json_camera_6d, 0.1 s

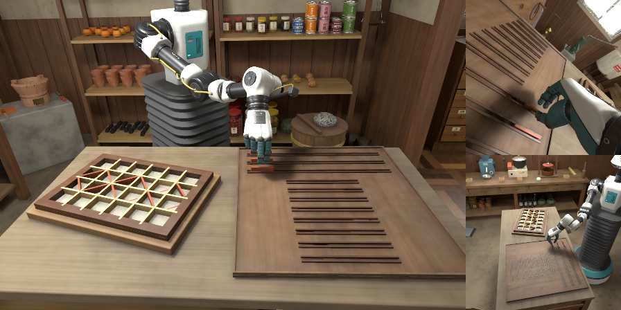R 89 8 936, 3 87 50, -3 50 -87, 12, tips 15 32 125, 21 59 125, 5 59 125, -9 38 59, -21 38 54. Base. Camera 531, -3 -87 -50
{"arm": {"position": [0.089, 0.008, 0.936], "rotation": [0.999, -0.008, -0.041, -0.032, 0.500, -0.865], "gripper": 0.012, "thumb": [0.015, 0.032, 0.125], "index": [0.021, 0.059, 0.125], "middle": [0.005, 0.059, 0.125], "ring": [-0.009, 0.038, 0.059], "little": [-0.021, 0.038, 0.054]}, "base": [0.000, 0.000, 0.000]}

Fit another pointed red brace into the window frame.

{"arm": {"position": [0.090, 0.028, 0.947], "rotation": [0.999, -0.009, -0.040, -0.030, 0.501, -0.865], "gripper": 0.012, "thumb": [0.015, 0.032, 0.125], "index": [0.021, 0.059, 0.125], "middle": [0.004, 0.059, 0.125], "ring": [-0.010, 0.038, 0.059], "little": [-0.020, 0.038, 0.055]}, "base": [0.000, 0.000, 0.000]}
